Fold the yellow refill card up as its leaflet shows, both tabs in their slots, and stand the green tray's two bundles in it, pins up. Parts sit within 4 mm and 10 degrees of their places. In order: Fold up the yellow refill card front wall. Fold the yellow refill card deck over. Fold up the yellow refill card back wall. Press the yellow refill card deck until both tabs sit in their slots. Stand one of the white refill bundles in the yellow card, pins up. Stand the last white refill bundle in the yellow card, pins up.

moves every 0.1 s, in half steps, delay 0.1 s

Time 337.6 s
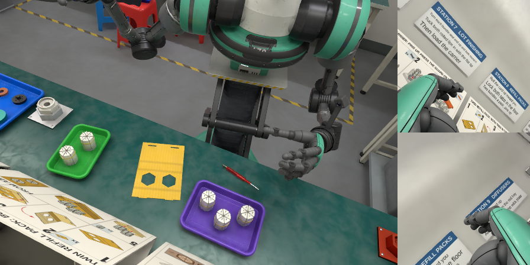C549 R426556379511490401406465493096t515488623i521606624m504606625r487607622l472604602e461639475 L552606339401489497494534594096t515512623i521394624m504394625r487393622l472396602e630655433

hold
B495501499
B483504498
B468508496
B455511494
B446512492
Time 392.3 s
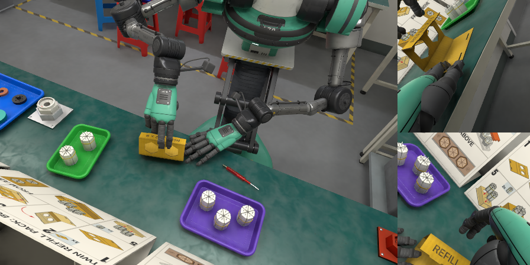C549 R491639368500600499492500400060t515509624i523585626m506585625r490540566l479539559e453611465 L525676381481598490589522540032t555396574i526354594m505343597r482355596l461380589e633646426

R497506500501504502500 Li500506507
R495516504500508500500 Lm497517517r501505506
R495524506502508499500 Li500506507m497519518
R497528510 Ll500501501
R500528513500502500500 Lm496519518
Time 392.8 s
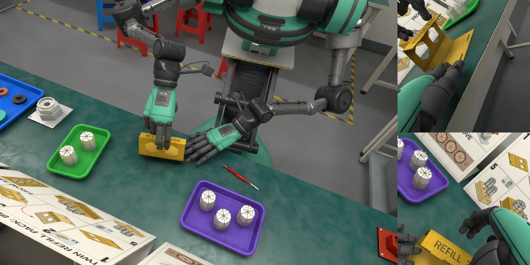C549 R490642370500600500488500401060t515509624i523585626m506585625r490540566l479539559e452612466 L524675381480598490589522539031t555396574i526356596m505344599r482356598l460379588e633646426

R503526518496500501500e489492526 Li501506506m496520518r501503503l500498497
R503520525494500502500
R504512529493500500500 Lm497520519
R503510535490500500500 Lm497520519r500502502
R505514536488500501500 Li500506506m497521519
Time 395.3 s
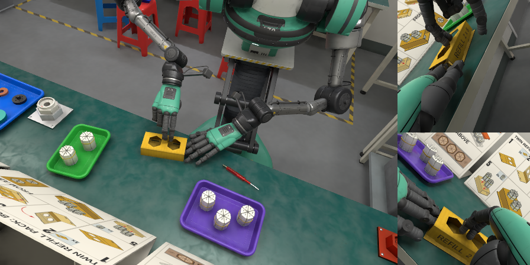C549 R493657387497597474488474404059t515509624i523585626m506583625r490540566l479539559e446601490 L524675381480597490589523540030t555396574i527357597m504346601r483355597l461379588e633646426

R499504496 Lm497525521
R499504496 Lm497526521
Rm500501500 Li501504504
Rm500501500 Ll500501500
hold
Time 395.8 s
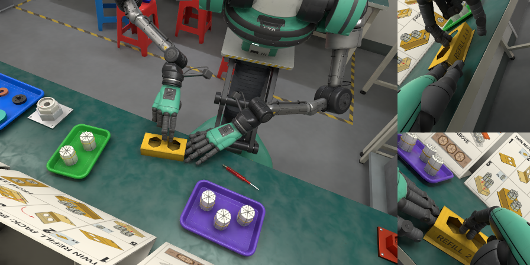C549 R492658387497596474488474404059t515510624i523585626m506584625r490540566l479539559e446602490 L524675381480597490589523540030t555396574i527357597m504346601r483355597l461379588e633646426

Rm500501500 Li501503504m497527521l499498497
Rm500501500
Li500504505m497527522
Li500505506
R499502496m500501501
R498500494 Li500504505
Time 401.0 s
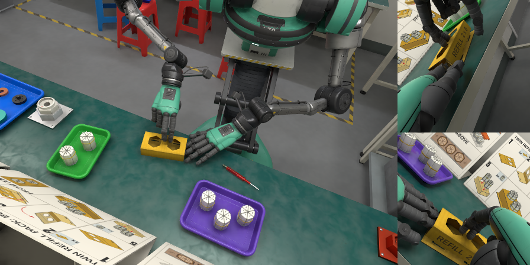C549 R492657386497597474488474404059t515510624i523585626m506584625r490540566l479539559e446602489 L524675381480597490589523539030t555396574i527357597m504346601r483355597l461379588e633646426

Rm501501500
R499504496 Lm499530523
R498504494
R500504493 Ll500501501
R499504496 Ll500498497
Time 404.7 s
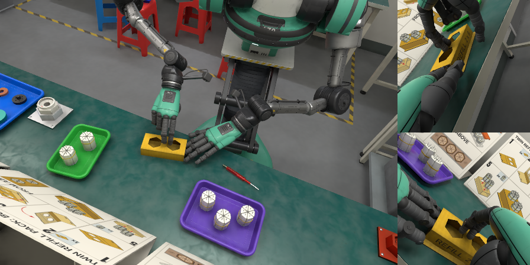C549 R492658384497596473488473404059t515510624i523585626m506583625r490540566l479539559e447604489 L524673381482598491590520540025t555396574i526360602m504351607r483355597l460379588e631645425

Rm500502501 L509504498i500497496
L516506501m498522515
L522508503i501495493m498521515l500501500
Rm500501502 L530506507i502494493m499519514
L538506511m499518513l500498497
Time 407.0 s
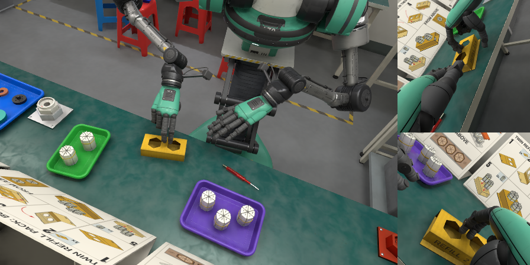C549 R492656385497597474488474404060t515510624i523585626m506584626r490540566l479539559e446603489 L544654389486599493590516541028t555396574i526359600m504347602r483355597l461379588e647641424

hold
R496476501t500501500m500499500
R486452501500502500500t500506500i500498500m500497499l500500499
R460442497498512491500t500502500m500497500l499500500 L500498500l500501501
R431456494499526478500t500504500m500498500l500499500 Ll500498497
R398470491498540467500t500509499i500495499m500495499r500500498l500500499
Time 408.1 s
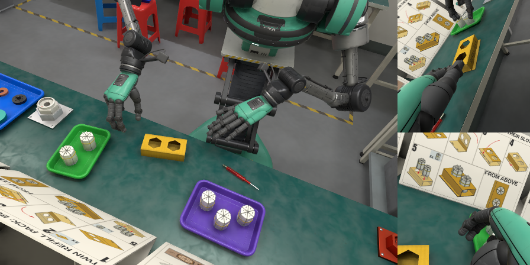C549 R457644381521592467436487424053t515513624i523581626m506581625r490540566l479539559e444580496 L544653389486599493590516541028t555396574i526359600m504347602r483355597l461379588e647641424

R410494492497536472500
R432496493499528478500
R463496497499516488500
hold
R500500500
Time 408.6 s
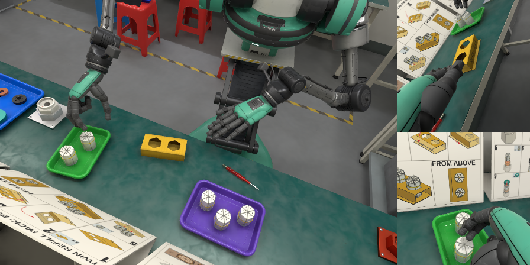C549 R440642379529586459419500442053t515513624i523581626m506581625r490540566l479539559e444581496 L544653389486599493590516541028t555396574i526359600m504347602r483355597l461380588e647641424

hold
R500500500
R497502500t500503500i500497500m500497500
R484514489t500504500i500498500m500498500
R470530480500502500500t501510499i500496499m500496499r500500498l500500499
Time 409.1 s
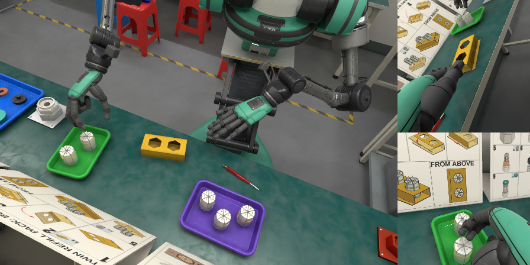C549 R440642378529587459418500442053t515513624i523580626m506581625r490540566l479539559e444581496 L544653389486599493590516541028t555396574i526359600m504347602r483355597l461380588e647641424

R467540479t500502500i500499500m500499500r500501500l500500501
R474542485t500498500r500500501
R487540492r500500501l500500501
R496536498
R500522500t500499500
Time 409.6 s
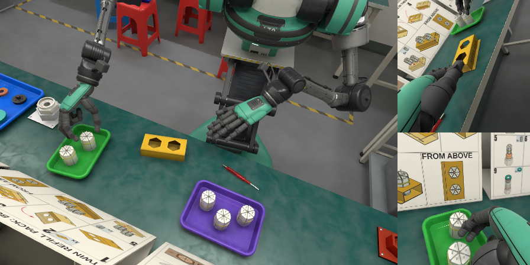C549 R433651374529586459418500443047t515516624i523578625m506578625r490540566l479539560e444592492 L544653389486599493590516541028t555396574i526359600m504347602r483355597l461379588e647641424

hold
hold
hold
Rt500506500i500494500m500495500
Rt500511500i500489500m500489500
Rt500512500i500488500m500488500
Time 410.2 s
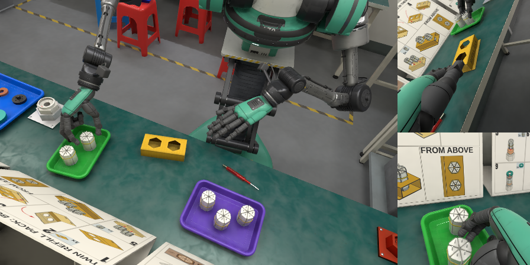C549 R433654374529587459418500443046t515516624i523577626m506578625r490540566l479539560e445594491 L544653389486599493590516541028t555396574i526359600m504347602r483355597l461379588e647641424

Rt500503500i500498500m500499500
Rt501509498i499497499m500498499r500500498l500500498
Rt502517495i499493497m500495497r500500497l501500497
Rt502520494i499490497m500491496r500500497
Rr500500497l501501497
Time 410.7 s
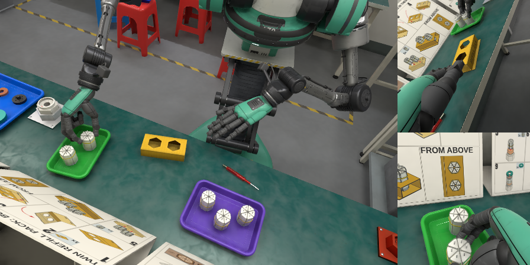C549 R433654374529587459418500443031t515525624i524570625m506571625r490540564l479539558e445593491 L544653389486599493590516541028t555396574i526359600m504347602r483355597l461379588e647641424

Rt501519495i499488497m500490497r500500497
Rr500500497l501500498
Rr500500497l500500498 Ll500501500
hold
Rr500501497l500500498 Ll500498497
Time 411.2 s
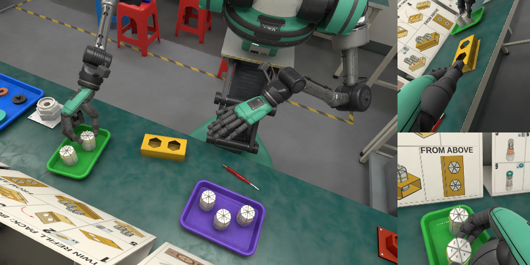C549 R433654374529587459418500443030t515525624i525570625m506570625r490540560l479540554e445593491 L544653389486599493590516541028t555396574i526359600m504347602r483355597l461380589e647641424

R500488500 Ll499496495
R500466500t503520495r500501498l500501498
R503440500
R508424501
R530432500500496500500r499501499l500501499
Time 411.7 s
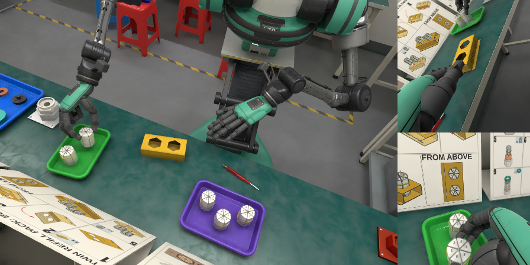C549 R434648374529586459418500443030t515525624i525570625m506570625r490541557l478541552e444590492 L544653389486599493590516541028t555396574i526359600m504347602r483355597l461380589e647641424

R562458496502490499500
R592490497503486500500
R609506496502484499500r500502499
R616514496502484499500
R618516498502482499500
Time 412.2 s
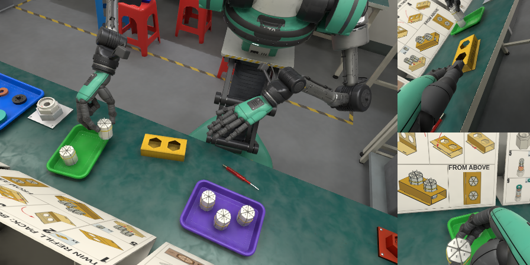C549 R454640374532587463424501436030t515525624i525570625m506570625r490543556l478542551e444590492 L544654389486599493590516541028t555396574i526359600m504347602r483355597l461380588e647641424

R618516498500482500500e503540478
R618514498502482499500e506544471
R612514497502484499500
R603516498502486499500
R586516499
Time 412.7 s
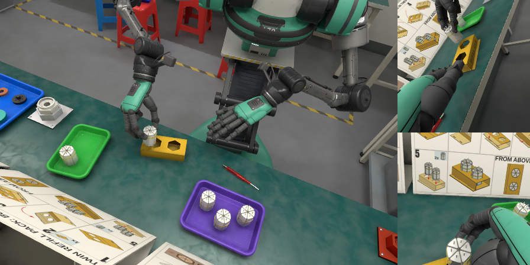C549 R483644374537587469434502425030t515525624i525570625m506570625r490543556l478542551e446602485 L544653389486599493590516541028t555396574i527359600m504347602r483355597l460379588e647641424

R566514498500496500500
R542508499
hold
R504500499
R500500500
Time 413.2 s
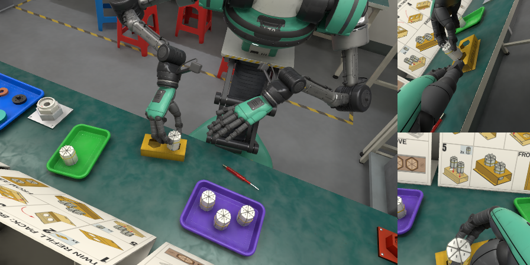C549 R495647374538587470436502423030t515525624i525570625m506570625r490543556l478542551e448609481 L544653389486599493590516541028t555396574i527359600m504347602r483355597l460379588e647641424

hold
R500500503502498499500
R500498507506496495500
R500498507508496494500
R501498504
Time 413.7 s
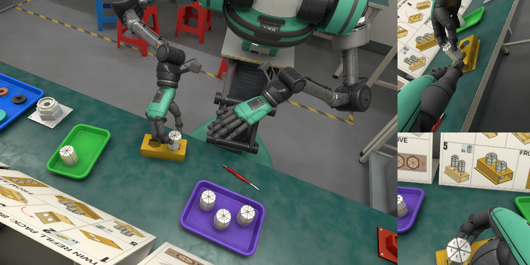C549 R495647374541587473437505422030t515525624i525570625m506570625r490543556l478542551e448608481 L544653389486599493590516541029t555396574i527359600m504347602r483355597l460379588e647641424

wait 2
Ll500501501
R501502502 Ll500498497
R501506502
R501508502
R500510500
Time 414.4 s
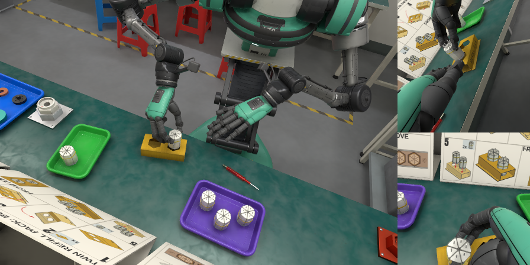C549 R495647375542587474438507422030t515525624i525570625m506570625r490543556l478542551e448608481 L544653389486599493590516541029t555396574i527358600m504347602r483355597l461380589e647641424

R500510500
R498510501
R498512501
R500498500
hold
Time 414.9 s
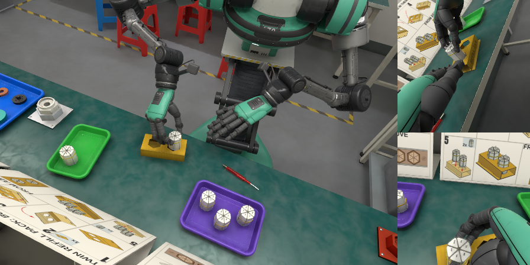C549 R495649375542587474438506422030t516525624i525570625m506569624r490543556l478542551e448608481 L544653389486599493590516541029t555396574i527358599m504347602r483355597l461379588e647641424

hold
hold
hold
Li500498497
R500500500
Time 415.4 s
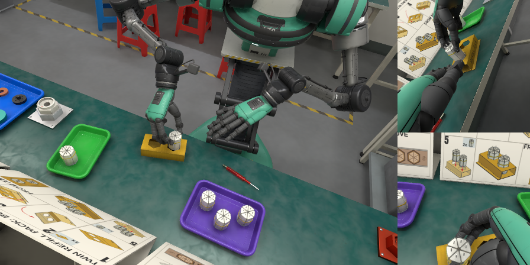C549 R495649375542587474438507422030t516524624i525570625m506570625r490543556l478542551e448608481 L544653389486599493590516541029t555396574i526358600m504347602r483355597l461379588e647641424

R500502500
R498506501
R498508501
R500498500
Ri497488497m500492498
hold
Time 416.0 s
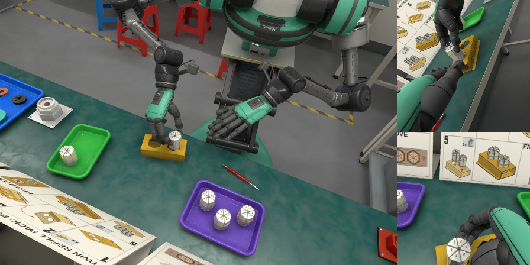C549 R495649375542587474438507422030t516524624i525570625m506569625r490543556l478542551e448608481 L544653389486599493590516541028t555396574i526359600m504347602r483355597l461379588e647641424

Ll500501501
Ll499498497
hold
hold
R498498501
R498496504
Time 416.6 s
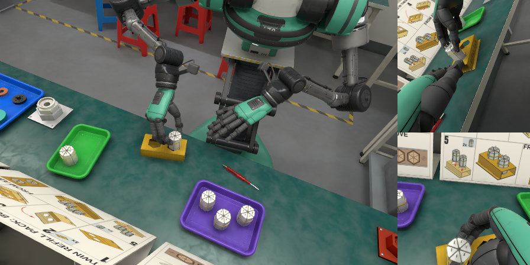C549 R495649375542587474438507422030t516525624i523570625m506570625r490543556l478542551e448608481 L544653389486599493590516541028t555396574i526359600m504347602r483355597l460379588e647641424

hold
R498500501t501517496i499490498m500493498
R498504501t500514497i499491499m500494499
R500506500
R500510500m500494498
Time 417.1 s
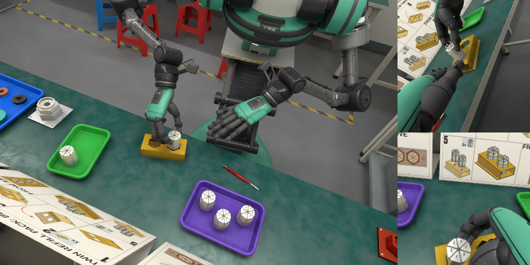C549 R495649375542587474438506422030t515524624i524570626m506570625r490543556l478542551e448608482 L544653389486599493590516541028t555396574i526359600m504347602r483355597l460379588e647641424

R500514500t501516496i498490498m500493498
R500498503t501518495i498489497m500492497
hold
Rt500518495
hold
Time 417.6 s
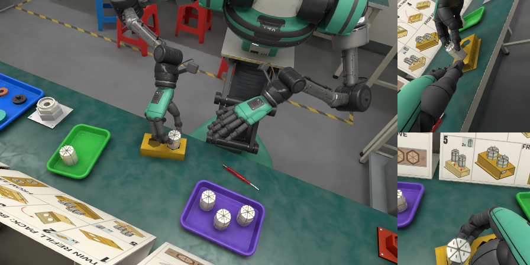C549 R495649375542587474438507422030t515524624i523569626m507570625r490543556l478542551e448608482 L544654389486599493590516541028t555396574i526359600m504347602r483355597l460379588e647641424

hold
Ll500501501
Rt501514497i499492498m500495499 Ll500498497
R502498499
Rt502514497m500494498
R502498499
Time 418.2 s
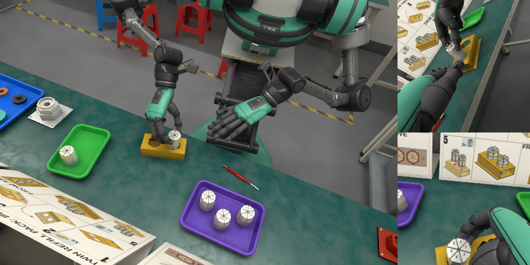C549 R495649375542587474438507422030t514524624i523570626m507570625r490543556l478542551e448608482 L544653389486599493590516541028t555396574i526359600m504347602r483355597l461380589e647641424

R502502499
R502504499
R500508500499500498500
R498508501
R497510502498500497500
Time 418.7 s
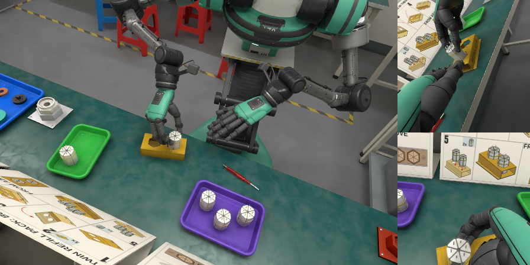C549 R495650375542587474438507422030t515524624i523569626m507570625r490543556l478542551e448608482 L544653389486599493590516541028t555396574i526359600m504347602r483355597l461379588e647641424

R498508501498500497500
R498508501496500498500
R500508503496500498500
R500510503498500497500
R498510501
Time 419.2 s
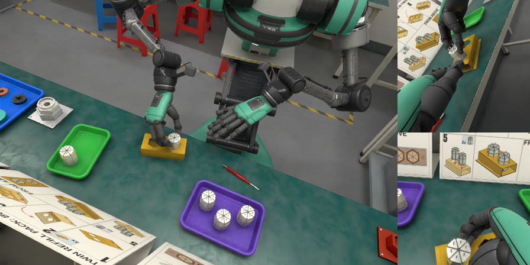C549 R495652375544585472438506422030t515524624i523569626m507570625r490543556l478542551e448608483 L544653389486599493590516541028t555396574i526359600m504347602r483355597l461379588e647641424

R500510500
R500510500
R500508500
R500508500
R501510502
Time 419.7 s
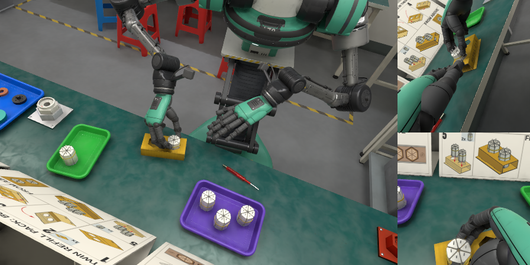C549 R495654375545585472438506422030t515524624i523569626m507570625r490543556l478542551e448609484 L544653389486599493590516541028t555396574i526359600m504347602r483355597l461379588e647641424

R500500500t502517496i499491498 Ll500501501
Rt502518495 Ll499498497
R500498500m499493498
hold
Ri498490497
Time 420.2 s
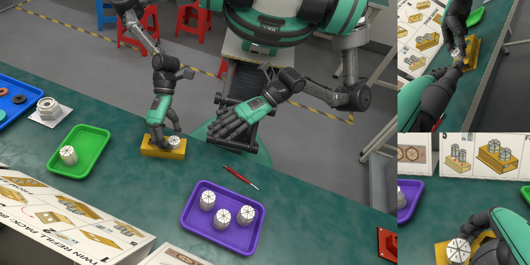C549 R495654375545585472438506422030t515524624i524570626m506570625r490543556l478542551e448609484 L544654389486599493590516541028t555396574i526359600m504347602r483355597l460380588e647641424

hold
Rt502516496i499491497m500494498
Rt501507498i500496499m500497499
Rt500499500i500500501m500501500
Ri500501500
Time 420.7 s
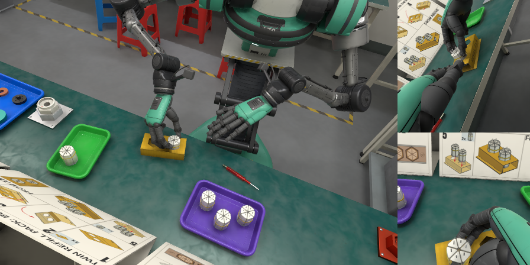C549 R495654375545585472438506422031t515524624i524570625m506570625r490543556l478542551e448609484 L544653389486599493590516541029t555396574i526359600m504347602r483355597l460379588e647641424

Rt500499500i500502500m500502500
Rt500499500i500502500m500503500
Rt500497500i500504500m500505500
Rt500495500i500505500m500506500r500498504l500499504
Rt500496500m500506501r500499503l500499503 Ll500498497
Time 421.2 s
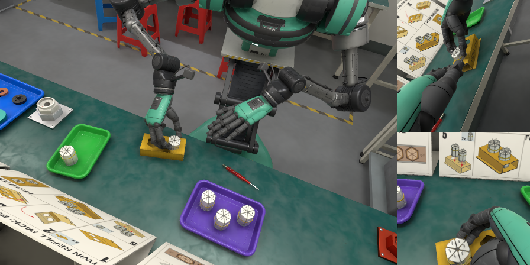C549 R495654375545585472438506422038t515521624i524574626m506574624r490543556l478542551e448609484 L544653389486599493590516541029t555396574i526358600m504347602r483355597l460379588e647641424

Ri500502500m500505501r500498507l501498506
Rm500504501r500499504l501499503
Rm500504501r500500504l500500503
Rr500500502l500500502
Rr500500502
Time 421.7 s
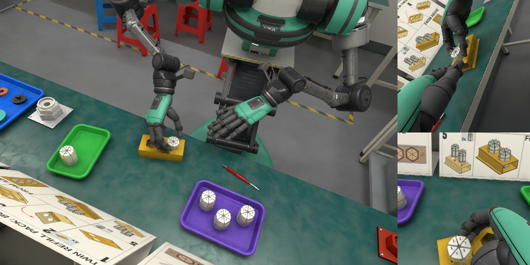C549 R495654375545585472438506422045t515517624i524577626m506578625r490541563l478540557e448609484 L544653389486599493590516541029t555396574i526358600m504347602r483355597l461379588e647641424

Rr500500502
Rt500498500i500501500m500504501r500500502l501500501
R498484501t500495501i500504500m500508501r500499501
R497462500i500504500m500509501r500499501
R478450497t500497500m500504500
